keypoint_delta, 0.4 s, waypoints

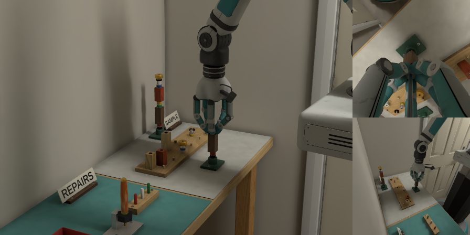R 99 569 1511, 0 100 0, -87 0 50, 10, tips 0 -13 146, 12 -4 146, 7 11 146, -8 11 146, -13 -4 146. Camera 683, 0 34 94, 100 0 0

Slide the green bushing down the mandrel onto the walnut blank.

R500501500503500497496500502t500498500i501500500m500501500r499501500l499500500
